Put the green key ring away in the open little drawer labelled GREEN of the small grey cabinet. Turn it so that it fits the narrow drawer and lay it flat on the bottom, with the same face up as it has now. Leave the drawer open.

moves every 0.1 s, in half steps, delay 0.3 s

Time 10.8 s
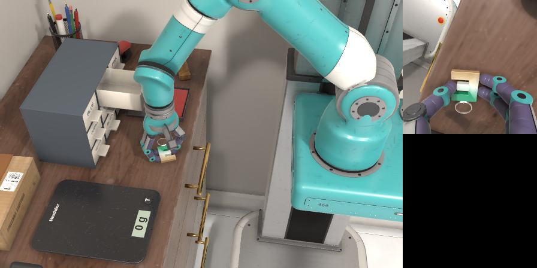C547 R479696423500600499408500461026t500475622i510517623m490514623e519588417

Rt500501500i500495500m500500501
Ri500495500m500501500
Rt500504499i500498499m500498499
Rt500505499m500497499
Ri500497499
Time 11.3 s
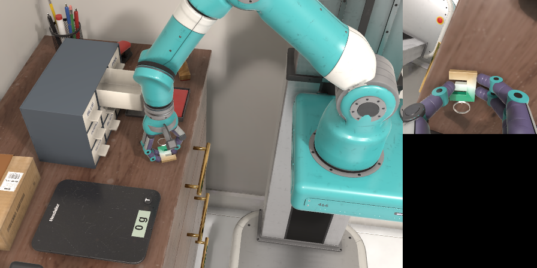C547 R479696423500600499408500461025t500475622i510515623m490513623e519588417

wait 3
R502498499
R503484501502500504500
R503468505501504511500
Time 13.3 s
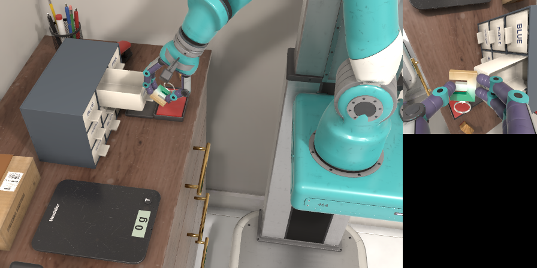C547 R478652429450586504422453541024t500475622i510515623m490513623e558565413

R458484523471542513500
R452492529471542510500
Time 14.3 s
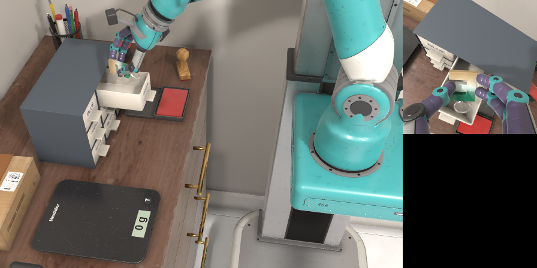C547 R458647441439579503472475593024t500475622i510515623m490513623e546570419

hold
R502510504500502500500
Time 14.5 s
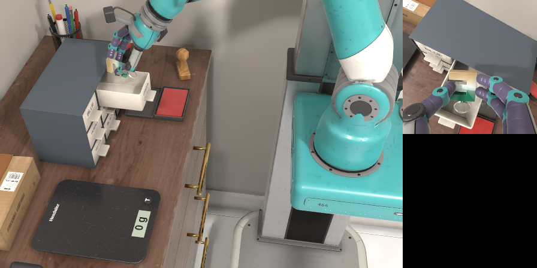C547 R458647441438578503473475593024t500475622i510515623m490513623e546570419

R503522510
R500532509
R499538503502500499500
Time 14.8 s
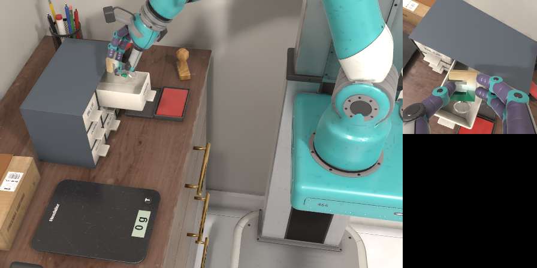C547 R458647441438578503473475593024t500475622i510515623m490513623e546570420

R499538498
R498532496
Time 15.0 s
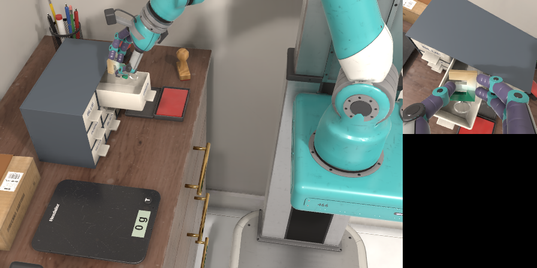C547 R458651443438578504474475593024t500475622i510515623m490513623e544571421

R497522499
R499516498501502497500
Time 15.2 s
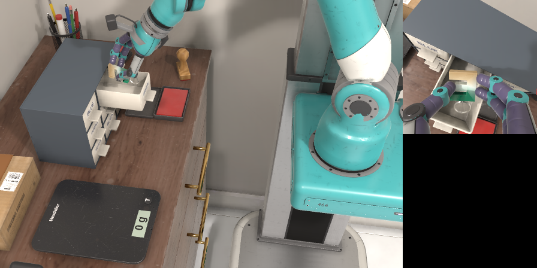C547 R458655442438579504474475593024t500475622i510515623m490513623e542572421

R499514498
R499512498
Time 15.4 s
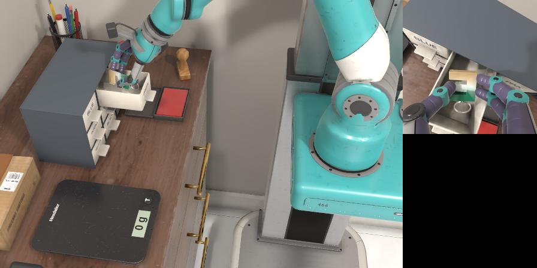C547 R457658442439579504474475593024t500475622i510515623m490513623e541573422

R500508500
hold
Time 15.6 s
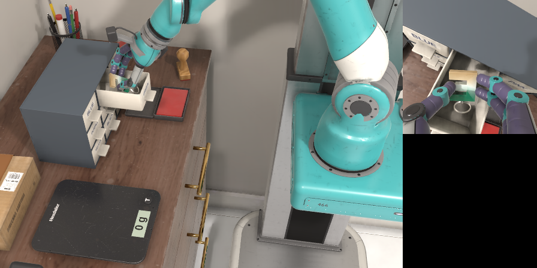C547 R457659442439579505474475593024t500475622i510515623m490513623e540573422

hold
hold
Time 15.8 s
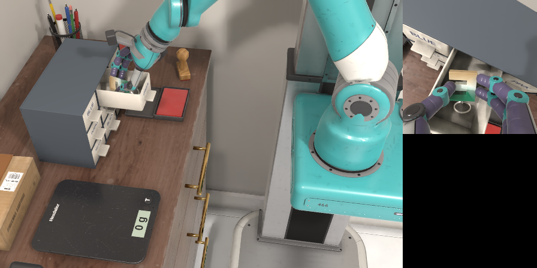C547 R457660442439579505475475593024t500475622i510515623m490513623e539573422

Rt500497500i500502500m500502500
hold
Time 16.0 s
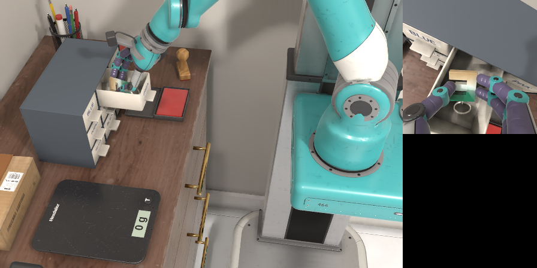C547 R457660442439579505475475593024t500475622i510515623m490513623e539573422

Rt500497500
Rt500499500
Rm500499500
Rt500501500m500499500
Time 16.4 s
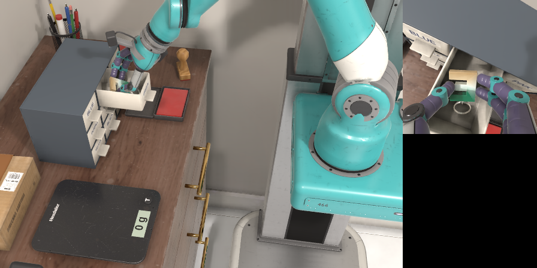C547 R457660442439579505475475593027t500473622i510516623m490514623e539573422

Rt500502500
R500500500t500503500
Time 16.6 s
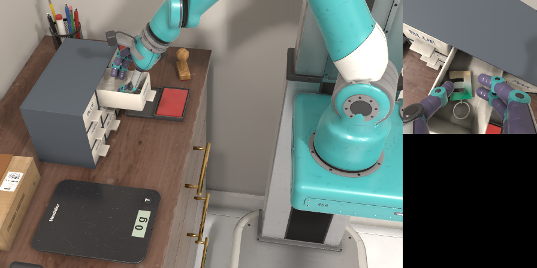C547 R457660442439579505475475593026t500474622i510517623m490514623e539573422

Rt500501500
Rt500499500
Rt500498500
hold
R500498500
R500488500
R501476502
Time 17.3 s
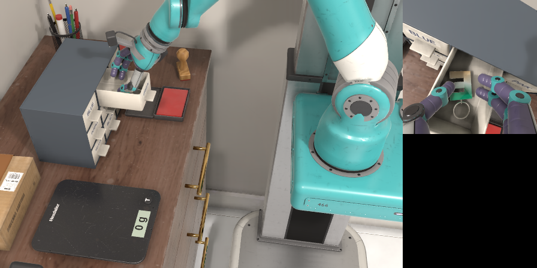C547 R457660442439579505475475593027t500474622i510517623m490514623e539573422

R504462503499498503500
R504450503
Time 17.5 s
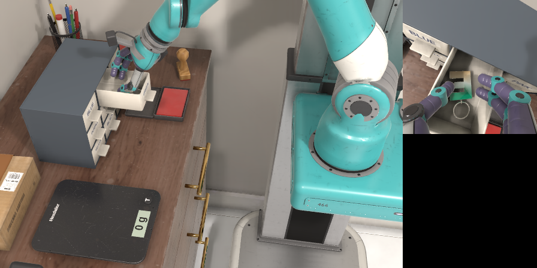C547 R457659442439579505475475593027t500473622i510517623m490514623e540573422

R504454503498500501500
R503468501
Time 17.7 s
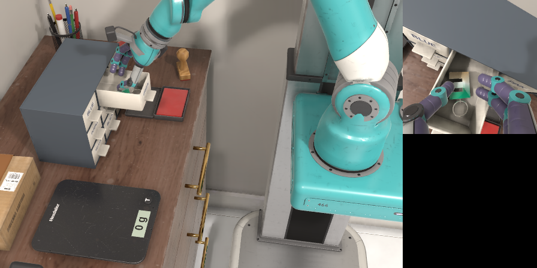C547 R458654443438579504474475593027t500473622i510517623m490514623e542572421

R500484500
R500494500
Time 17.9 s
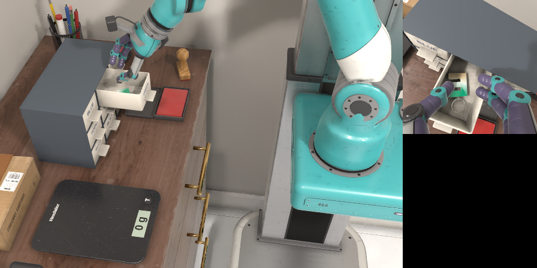C547 R458650443438579504474475593027t500473622i510517623m490514623e545570420

R500500500
hold
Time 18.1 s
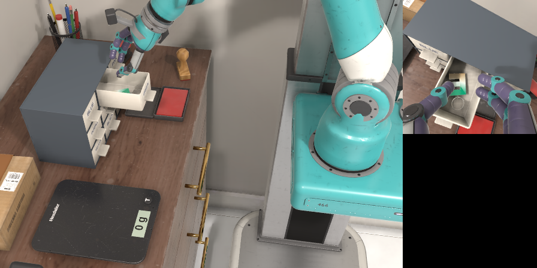C547 R458648443438579504474475593027t500473622i510517623m490514623e546570420

R502500499t500501500i500508500m500511500
R509494495501500497500t500493500i500516500m500519500
R519486493501500493500t500484500i500524500m500527500
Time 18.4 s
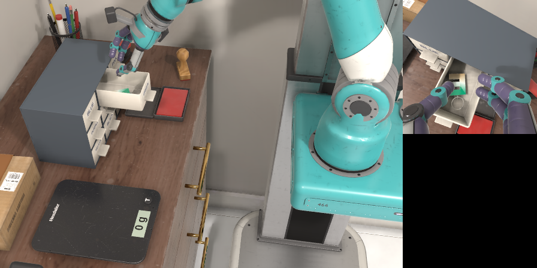C547 R458648443438579504474475593027t500473622i510517623m490514623e546570420

R536474486504500487500t500476500i500528500m500529500
R549464482506502481500t500473500i500529500m500530500
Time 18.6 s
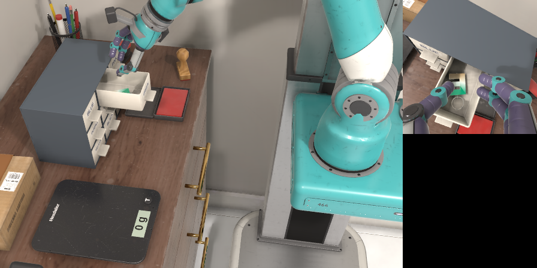C547 R459648442439579504474475593034t500473622i510522623m490521623e546570420

R555460481509504478500t500475499i500522500m500522500
R554462482509504478500
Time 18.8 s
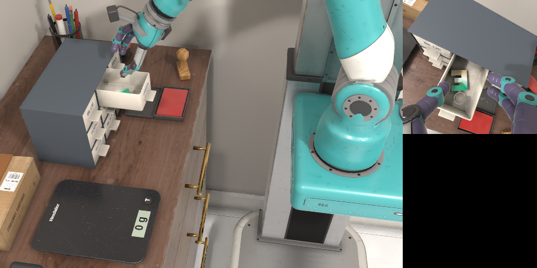C547 R464644441444582506473475593070t500456623i510542624m490541624e549568418

R542470485506502481500i500509499m500509499
R529480490503502487500m500505499
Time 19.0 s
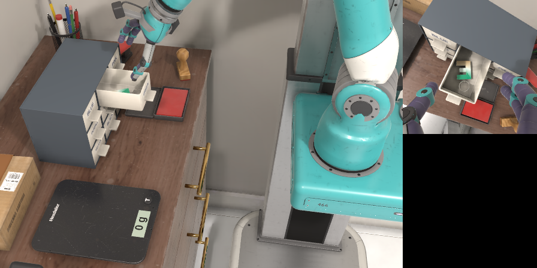C547 R468641439449585508473475593095t500444623i510554624m490554624e554566415

R513490495501500493500
hold
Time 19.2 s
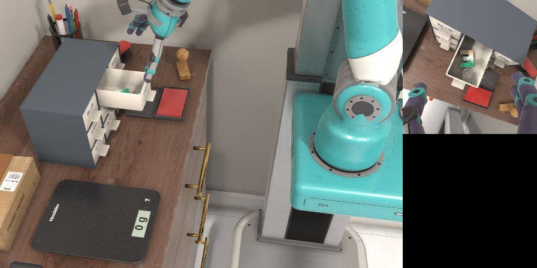C547 R473638438455588511472474592106t500436622i510560624m490560624e558565414

Rt500501500
R500500500
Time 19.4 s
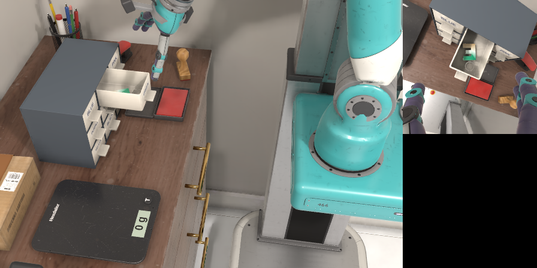C547 R475637437457590511471474592106t500436622i510563623m490563623e559565413

hold
hold
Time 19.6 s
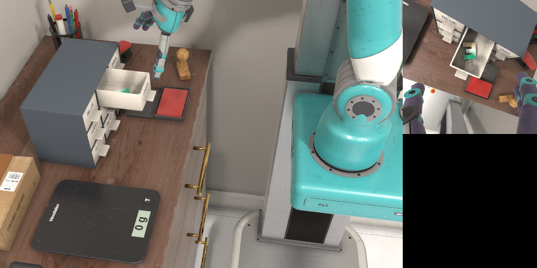C547 R475637437457590511471475592106t500436622i510563623m490563623e559565413

hold
hold
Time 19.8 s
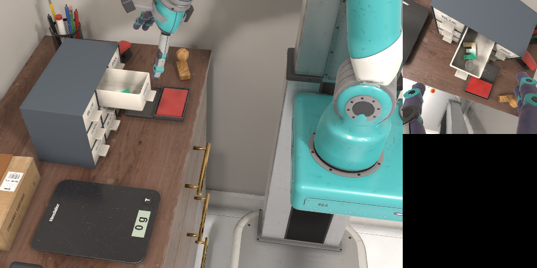C547 R475637437457590511471475592106t500437622i510563623m490563623e559565413

hold
hold
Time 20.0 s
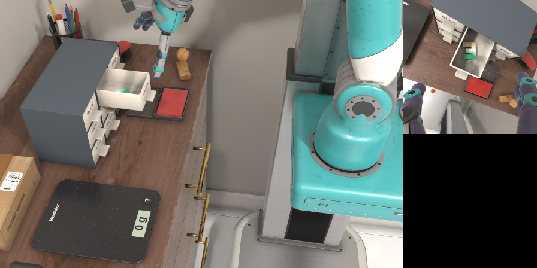C547 R475637437457590511471475592106t500437622i510563623m490563623e559565413

hold
hold
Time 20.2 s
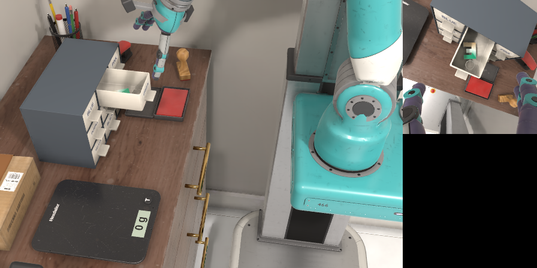C547 R475637437457590511471475592106t500437622i510563623m490563623e559565413

done
